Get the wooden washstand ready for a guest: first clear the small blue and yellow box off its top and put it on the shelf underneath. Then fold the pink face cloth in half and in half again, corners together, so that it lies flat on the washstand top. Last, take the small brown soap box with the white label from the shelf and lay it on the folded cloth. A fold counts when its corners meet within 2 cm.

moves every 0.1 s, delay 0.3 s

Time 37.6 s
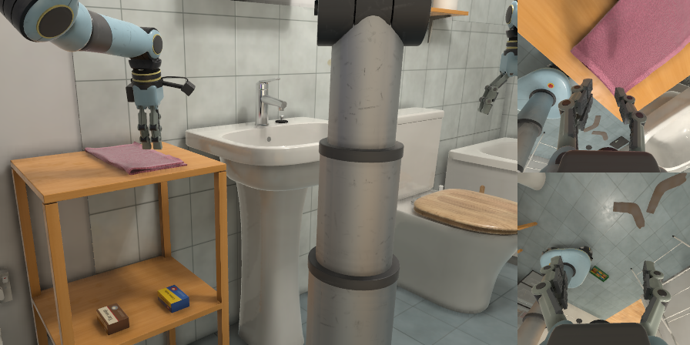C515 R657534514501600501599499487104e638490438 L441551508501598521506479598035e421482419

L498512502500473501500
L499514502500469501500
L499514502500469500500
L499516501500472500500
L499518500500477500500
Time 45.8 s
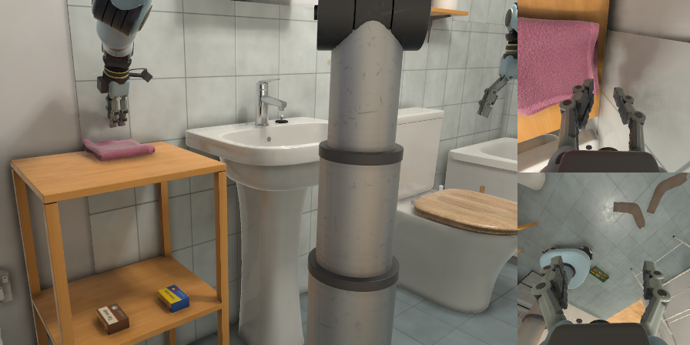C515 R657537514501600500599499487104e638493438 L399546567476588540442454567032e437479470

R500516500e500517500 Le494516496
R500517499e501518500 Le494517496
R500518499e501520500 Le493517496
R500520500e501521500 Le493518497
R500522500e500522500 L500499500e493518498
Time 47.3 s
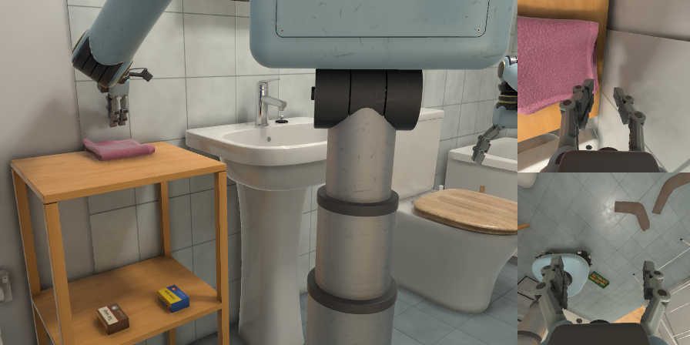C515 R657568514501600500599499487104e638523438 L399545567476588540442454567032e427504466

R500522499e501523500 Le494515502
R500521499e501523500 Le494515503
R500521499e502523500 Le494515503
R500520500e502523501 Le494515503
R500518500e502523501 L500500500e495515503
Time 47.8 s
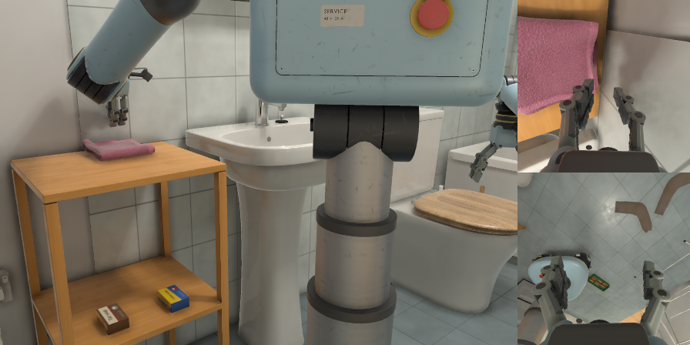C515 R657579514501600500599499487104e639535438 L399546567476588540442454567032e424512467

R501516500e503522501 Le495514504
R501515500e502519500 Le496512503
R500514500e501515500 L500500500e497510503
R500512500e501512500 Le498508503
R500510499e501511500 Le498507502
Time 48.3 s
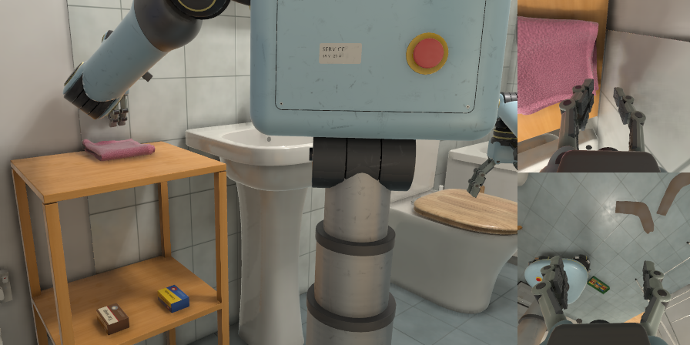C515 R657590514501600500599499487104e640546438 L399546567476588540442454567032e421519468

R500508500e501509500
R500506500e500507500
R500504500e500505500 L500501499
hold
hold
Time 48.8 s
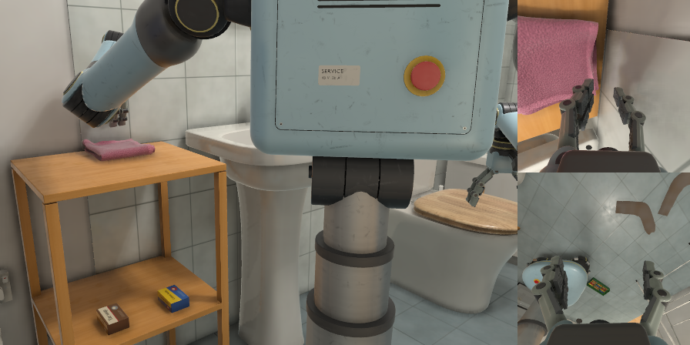C515 R657594514501600501599499487104e640551438 L399546567476588540442454567032e420522470

hold
R500501499 L500500500
hold
hold
R500500500 L501501501497505501500
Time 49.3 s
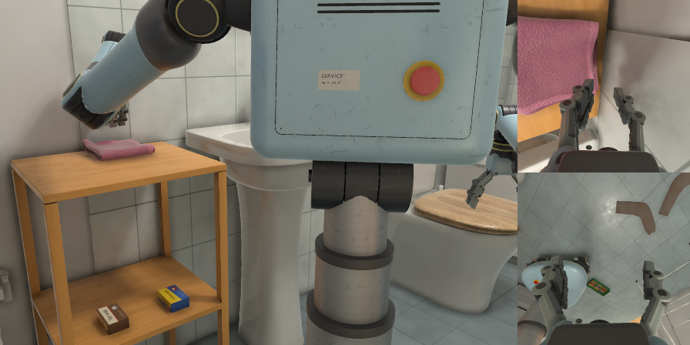C515 R657595514501600501599499487104e640552438 L399546567476588540442454567032e420523469

L502502502494511503500
L504504504490517505500
L505505506488522506500
L505506507486525506500
L505506506486526506500
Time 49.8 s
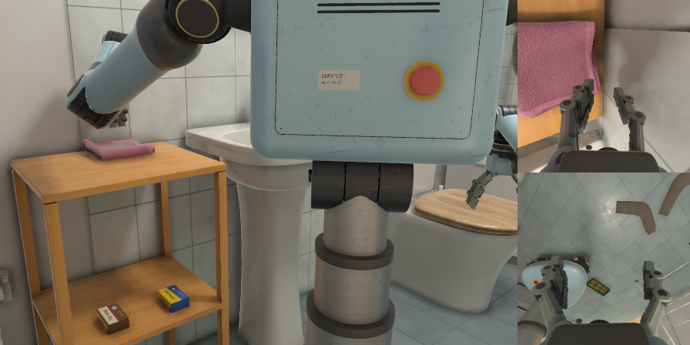C515 R657595514501600501599499487104e640552438 L400547568478590537453457577032e422523473

L506506506486526506500
L506505506486527507500
L505505506485527507500
L504505506485527507500
L505505506485526507500
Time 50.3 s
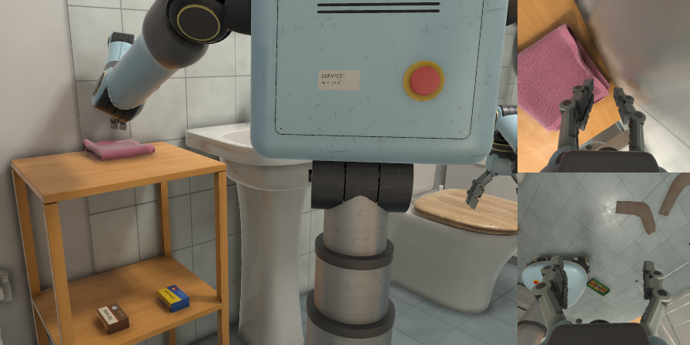C515 R657595514501600501599499487104e640552438 L402550572481595524497475597032e431520485

L505505506486526507500
L505505507486527507500
L504505507486527507500
L504504506486525507500
L503504505488522506500
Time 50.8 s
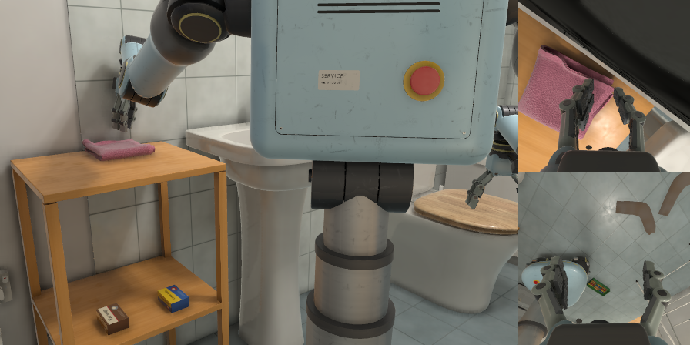C515 R657595514501600501599499487104e640552438 L404552575477597509543502590032e441514495

L503503504491517504500
L501502503494512503500
L501500502497506502500
hold
hold
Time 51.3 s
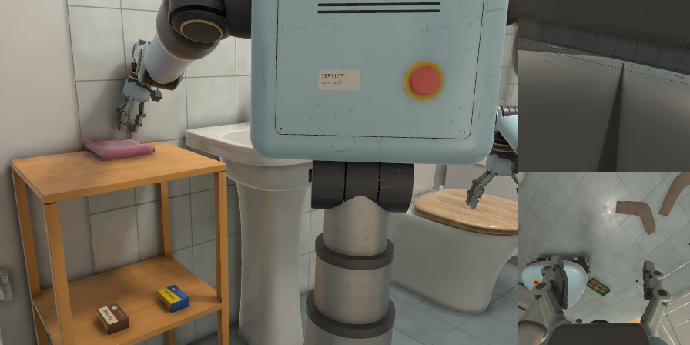C515 R657595514501600500599499487104e640552438 L406554578469595500569522568032e448506502

L500499499500500500500
L500500499
L499503500500500500509
L496510500
L496515500
L496517499
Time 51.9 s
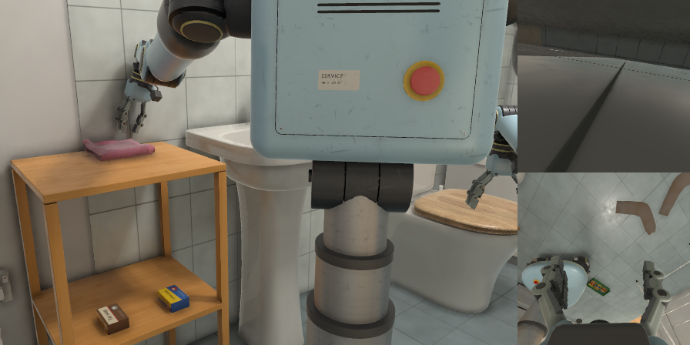C515 R657595514501600500599499487104e640552438 L406555578468595500571524567040e449506502

L497517499
L498514500
L499512499
hold
hold
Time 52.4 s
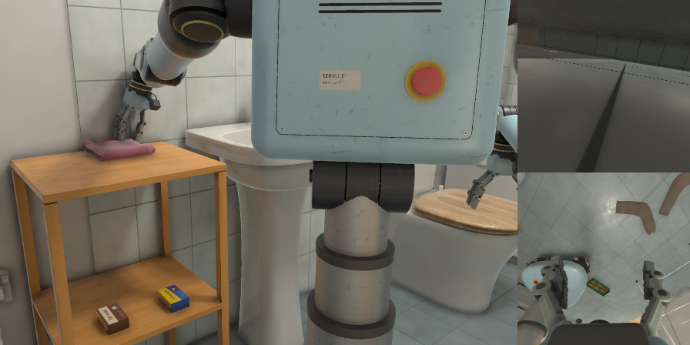C515 R657595514501600501599499487104e640552438 L405561578468595501571523567041e449505502

hold
hold
L500502497498500502500
L500501497499501505500
L501501496500502506500
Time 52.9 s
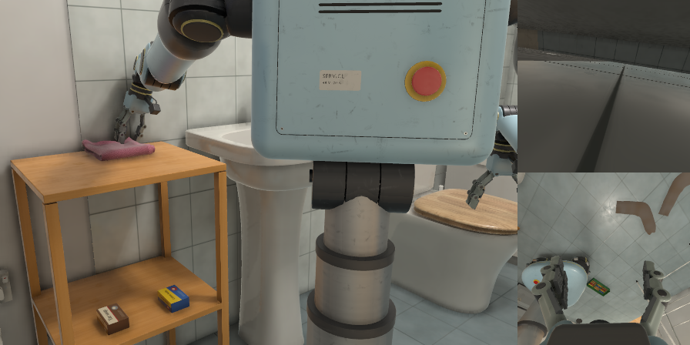C515 R657595514501600501599499487104e640552438 L404563578467594503571523567041e449507502

L501499497501502506500
L501501497
hold
L501500499500500500500
hold
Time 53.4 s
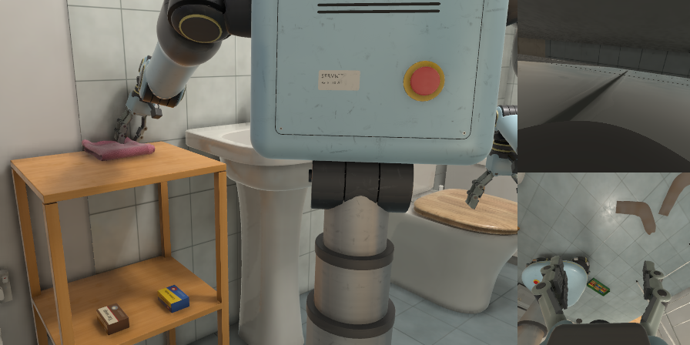C515 R657595514501600500599499487104e640552438 L404563578459591505570528565041e449517498

L500500500
L499498500
L499495501
L498495502
L498498502
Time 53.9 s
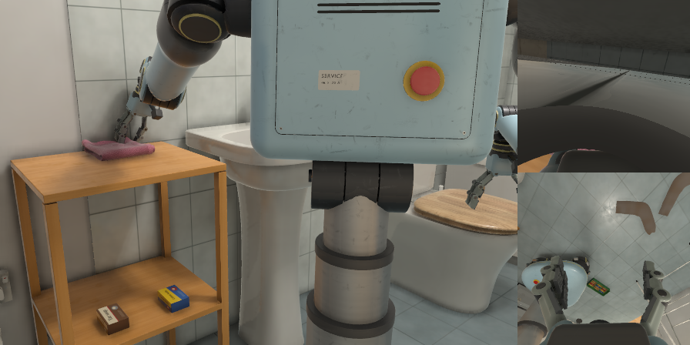C515 R657595514501600500599499487104e640552438 L405563578458591505570528565041e449517498

L499502502
L500504500
L499503499
L498501498
L497499497500500500490
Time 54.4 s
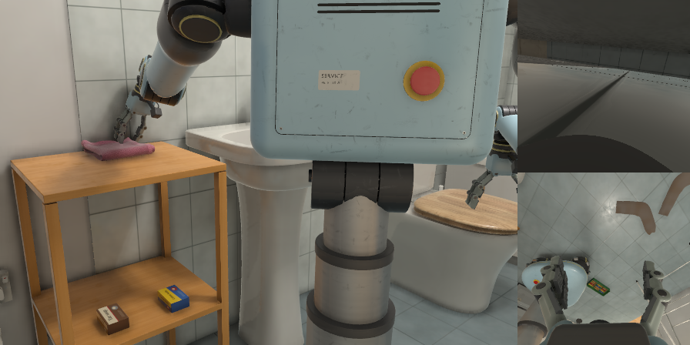C515 R657595514501600500599499487104e640552438 L404563578459591505570528565041e449515499

L497499497
L496499496500500500480
L496499496
L496499496500500500470
L496499497
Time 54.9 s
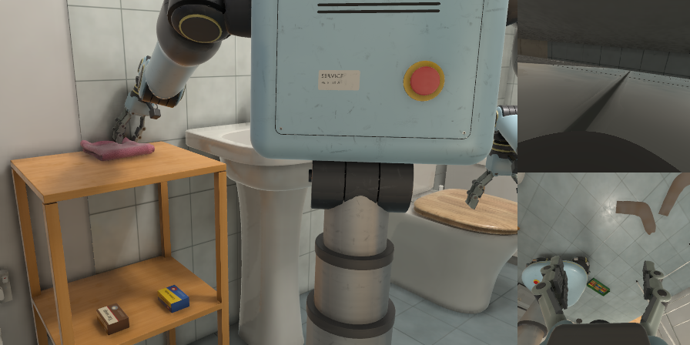C515 R657595514501600500599499487104e640552438 L403563577458591505570528565041e448516498

L497500498500500500490
L498500498501500500494
L499500498501500500494
L499500498500500500493
L500500500
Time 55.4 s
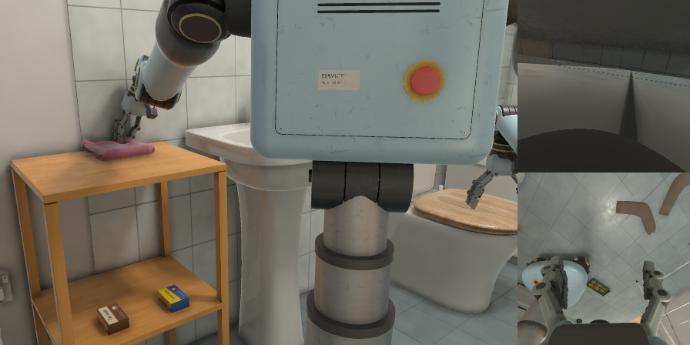C515 R657595514501600500599499487104e640552438 L401563576458591506570528565010e447517496

hold
hold
hold
L500500500500500500490
hold
hold
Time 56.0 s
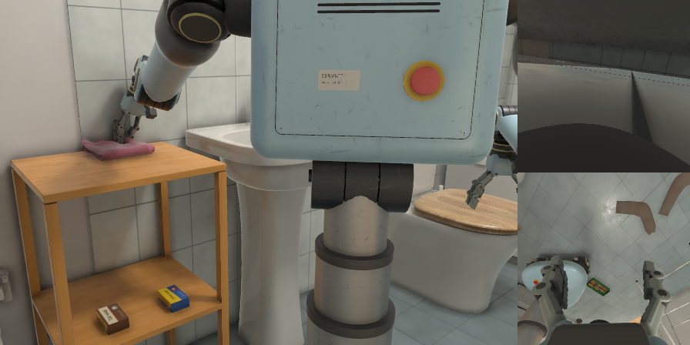C515 R657595514501600501599499487104e640552438 L401563576458591505570528565006e447518496

L502491500502502498500
L504482500503504496500
L506479497504505495500
L507484494503505495500
L509489493503505495500
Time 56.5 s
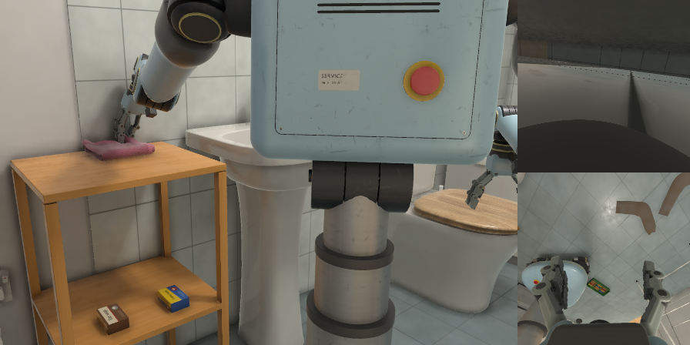C515 R657595514501600500599499487104e640552438 L402559576461592508573525564005e445519495

L509493494503504495500
L506496496502503497500
hold
hold
hold
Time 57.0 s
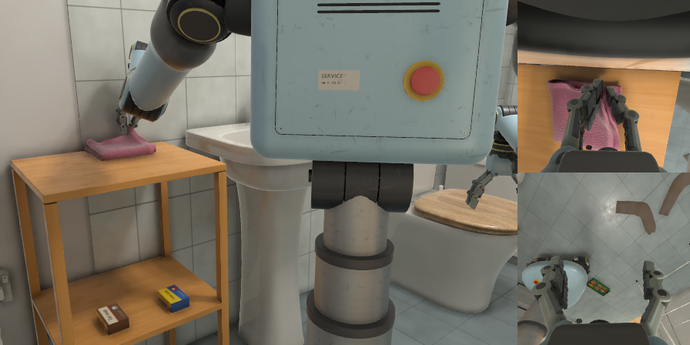C515 R657595514501600500599499487104e640552438 L406554573468594516579517559005e440523489

hold
hold
L500499499
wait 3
L499506500
L499513501
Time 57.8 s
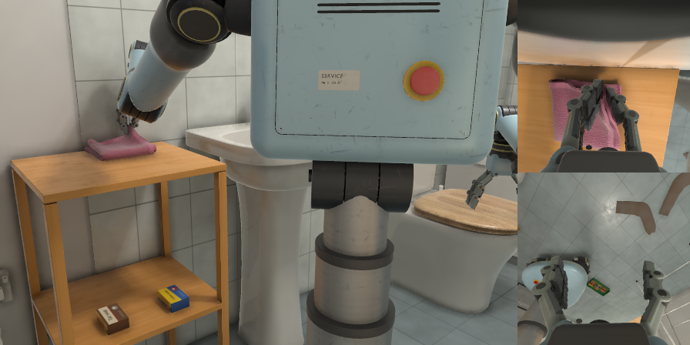C515 R657595514501600500599499487104e640552438 L406554573468594516579517559005e440523489

L499518501
L499516501500500500525
L499510500
hold
L500500500
hold
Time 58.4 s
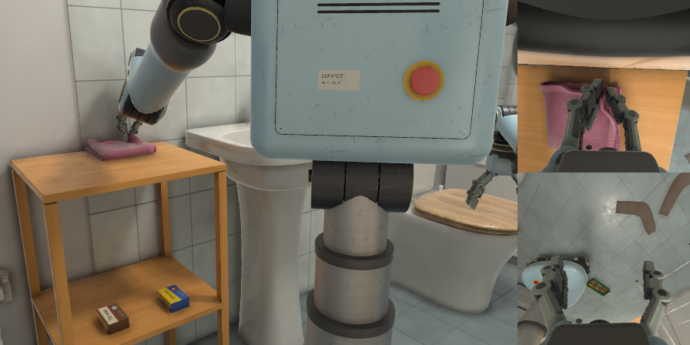C515 R657595514501600500599499487104e640552438 L405561574468594515579517559015e441524489

hold
L501500500
L504499502
L507498504
L510491506
L510483507
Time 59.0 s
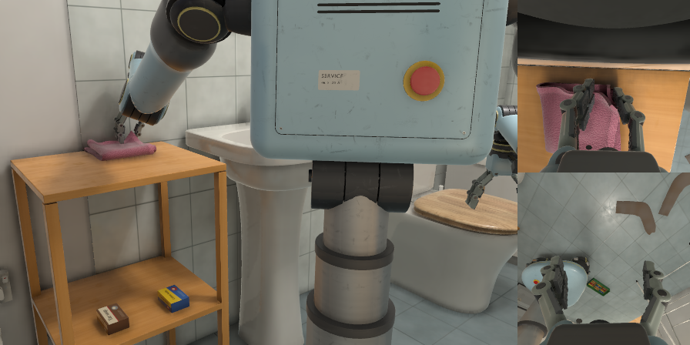C515 R657595514501600500599499487104e640552438 L405561574468594516579517559030e441524489

L507470505
L503464502
L500473500
hold
L500499499
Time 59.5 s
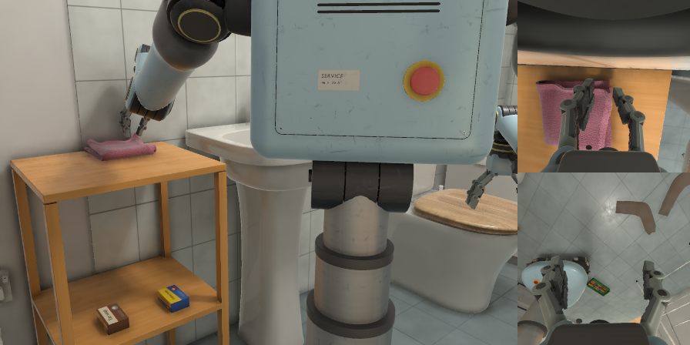C515 R657595514501600500599499487104e640552438 L409553576468594516579517559030e443521493

hold
hold
L505501490502500499540
L512502479504499498540
L520503466505499497540
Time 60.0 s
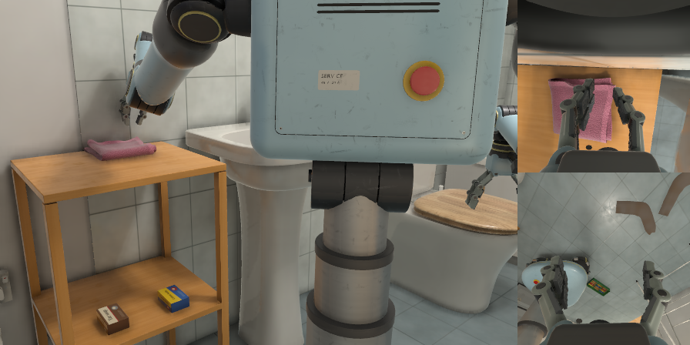C515 R657595514501600500599499487104e640552438 L409548576468594516579517559030e443520493

L526503458506499496540
L530503451505499495528
L532503448504499494500
L533503448502499494500
L534504449500499494500
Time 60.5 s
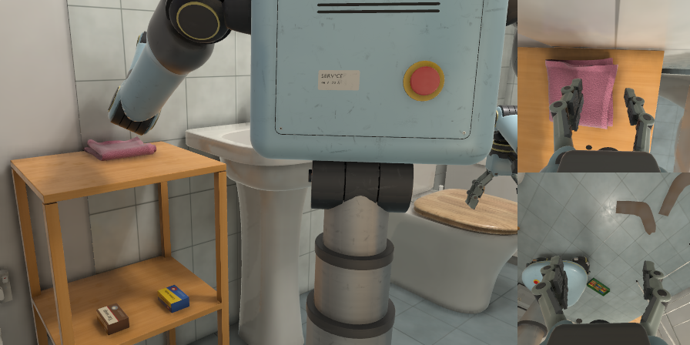C515 R657595514501600500599499487104e640552438 L418549562472593523579509561077e432532475

L535504449499499493500
L535504449497499492500
L536505449495499491500
L537506450493499491500
L537507450491500491500
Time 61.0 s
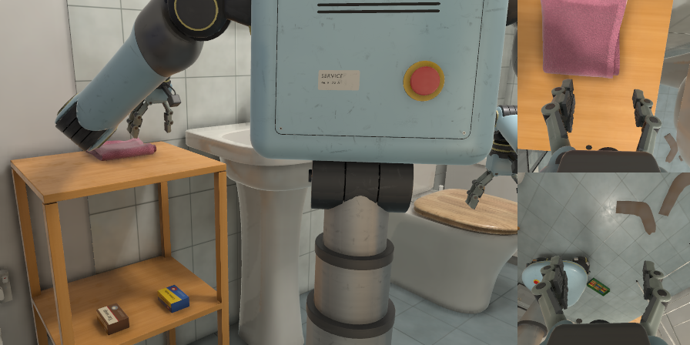C515 R657595514501600500599499487104e640552438 L436551534481595525578499563084e415529454

L536508450490501492500
L535512449489502493500
L533517450489502493500
L528526452490503495500
L521535457492504497500
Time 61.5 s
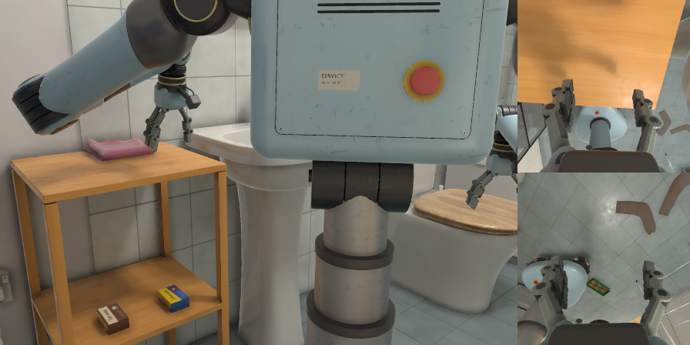C515 R657595514501600500599499487104e640552438 L451555512492599514578498563084e408522445

L512545466496504499500
L503552474500502502500
L494556482503500504500
L488556487506499505500
L482555492508498506500
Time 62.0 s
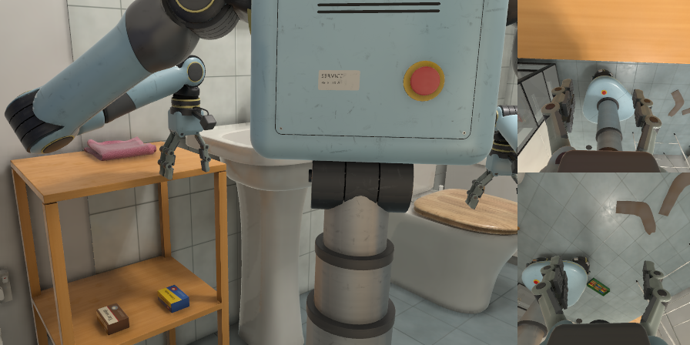C515 R657595514501600500599499487104e640552438 L462571492497600503581501559084e413533429

L477554495510498508500
L473553498511498508500
L470551500511499508500
L467549501511500508500
L465548503510500507500
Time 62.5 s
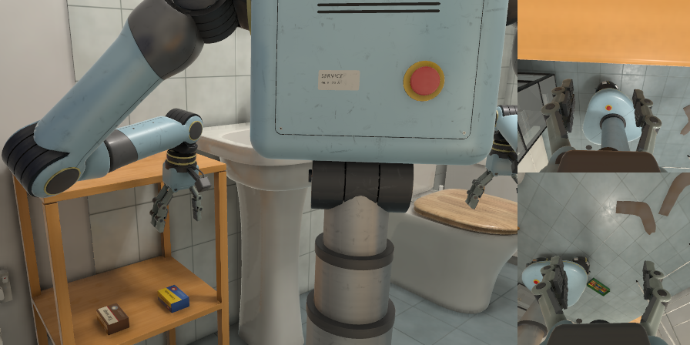C515 R657595514501600501599499487104e640552438 L454599487486598514579502561084e423541407

L463547505508500506500
L462545507507499505500
L461544509506499503500
L461543510505499502500
L460541511
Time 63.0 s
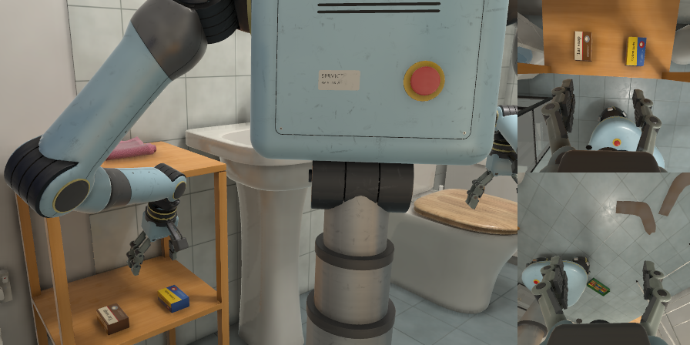C515 R657595514501600501599499487104e640552438 L435627489474592530579502562084e429544400

L462538512501499500500
L468531511
L476523508
L486512505
L494504503
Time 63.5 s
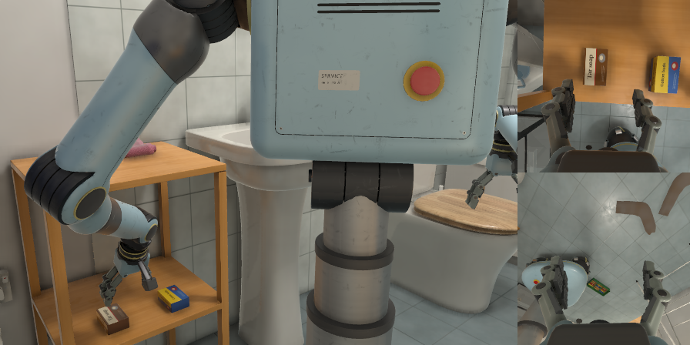C515 R657595514501600501599499487104e640552438 L417647493473591533578501562084e432549409

hold
hold
hold
hold
hold
L500500501
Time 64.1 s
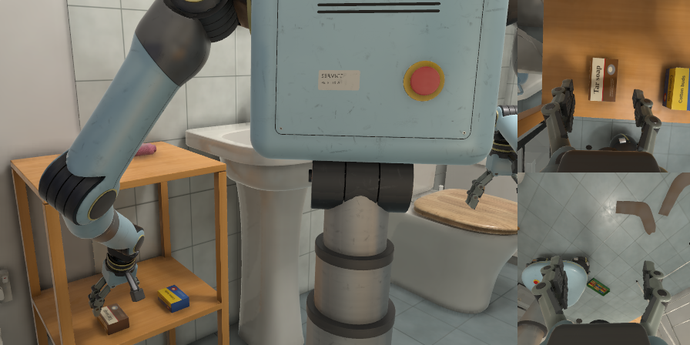C515 R657595514501600500599499487104e640552438 L413650495473590533578500563084e433550412

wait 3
L497508502500501500500
L494516505500502500500
L491524508500502499500
L490526509500502500500
L493523507
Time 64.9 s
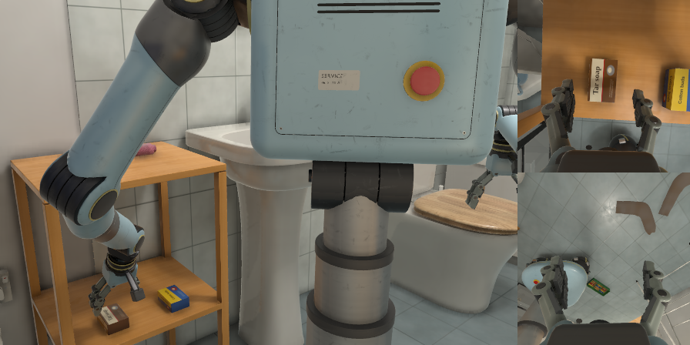C515 R657595514501600501599499487104e640552438 L412654496474591533579500562084e434552415

L495516505
L498508503500500500500
hold
L500500500
hold
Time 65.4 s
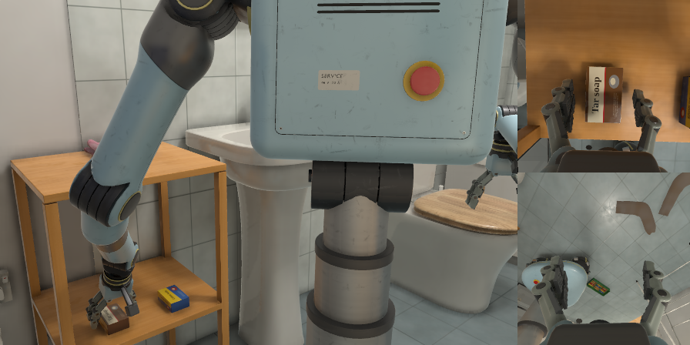C515 R657595514501600501599499487104e640552438 L409663499474591534580500560084e440556425

hold
L500499500500500500466
hold
hold
hold
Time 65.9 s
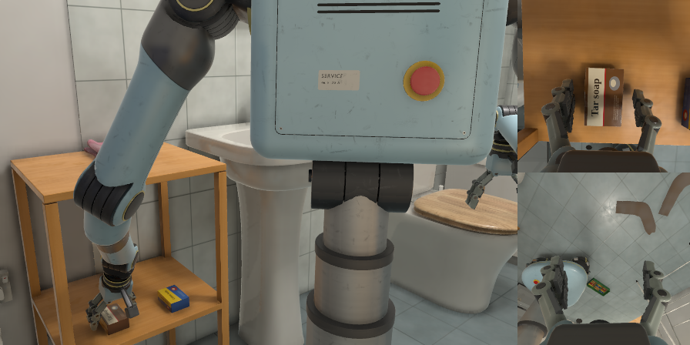C515 R657595514501600500599499487104e640552438 L409663499474591534580500560079e440556425

hold
L500500500500500500494
L501494498
L504484495
L511475486
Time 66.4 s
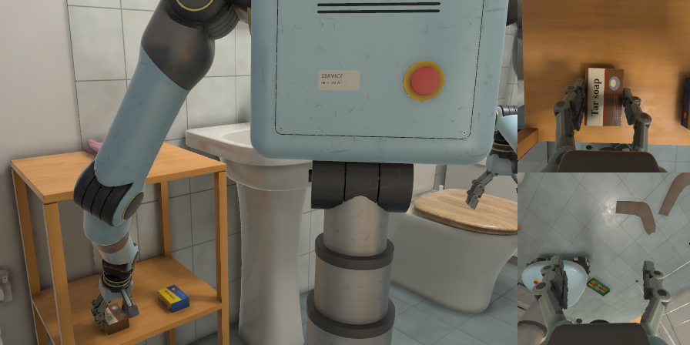C515 R657595514501600501599499487104e640552438 L409663499475591534580500560053e440556425

L521472474
L529474463
L534478457
L535478456
L534475457
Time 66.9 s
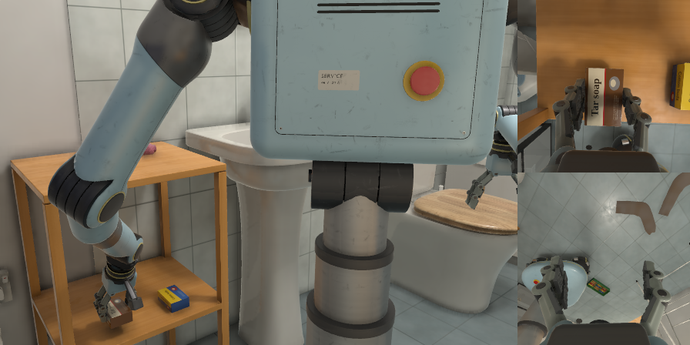C515 R657595514501600500599499487104e640552438 L416653490474591533580501560053e434551409

L530466462
L524457469
L517448479
L510444488
L505443495
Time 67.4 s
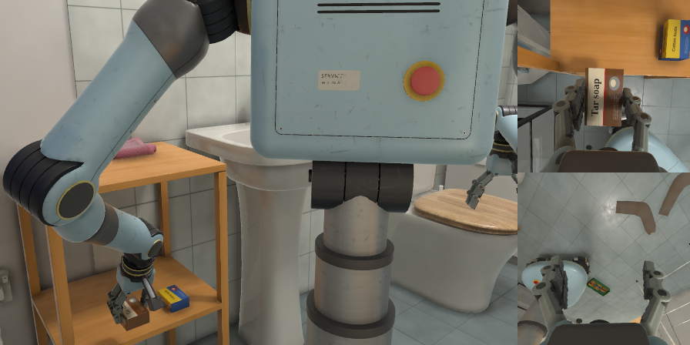C515 R657595514501600501599499487104e640552438 L431637470474590534580500561053e430539388

L501444499
L500453500
L500465501
L500479501
L500490501
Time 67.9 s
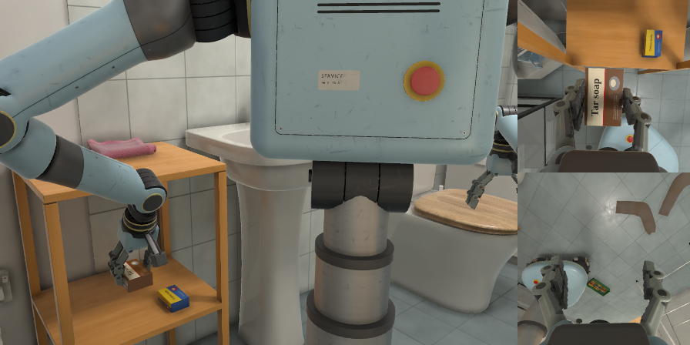C515 R657595514501600500599499487104e640552438 L434610466475591534580500560053e407512397

hold
hold
hold
R500497500 L500497500e502500496
R500491500e500492500 L500492500e502496496
R500485500e499486500 L500486500e501490495
